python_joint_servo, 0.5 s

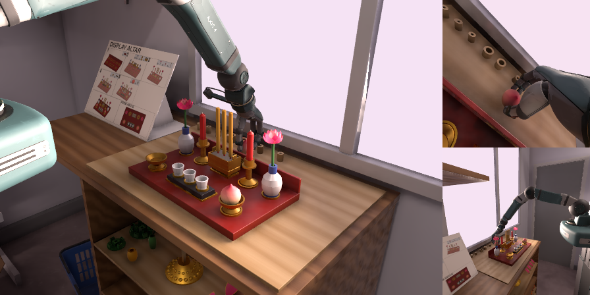R joints 14 66 75 10 0, 705 -145 61, -14 3 -99, 96 -24 -14, 37, tips 15 19 125, 24 72 125, 6 71 125. Torso joints 828. Base. Camera -196 -553 509, 80 43 -42, 48 -88 1
arm.servo_j([0.244, 1.154, 1.306, 0.177, -0.002])
arm.gripper.move(0.037)
arm.move_thumb(0.015, 0.019, 0.125)
arm.move_index(0.024, 0.072, 0.125)
arm.move_middle(0.006, 0.071, 0.125)
torso.move(0.828)
base.move(0.000, 0.000, 0.000)

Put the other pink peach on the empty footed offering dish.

arm.servo_j([0.238, 1.010, 1.404, 0.222, 0.000])
arm.gripper.move(0.022)
arm.move_thumb(0.015, 0.029, 0.123)
arm.move_index(0.024, 0.068, 0.124)
arm.move_middle(0.006, 0.067, 0.124)
